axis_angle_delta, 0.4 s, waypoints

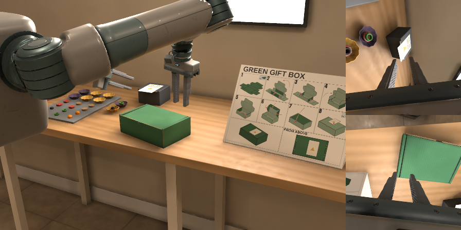R 682 -53 151, 7 11 -99, -6 99 11, 36. L 753 331 131, 87 -16 -46, 48 14 87, 35. Base. Camera -304 -971 633, 66 65 -37, 69 -72 -3

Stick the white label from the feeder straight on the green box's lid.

right position: 0.0 0.0 0.0; rotation: 0.18 -0.76 -0.62 0.1
left position: 3.6 -0.8 -2.5
base: 0.0 0.0 0.0
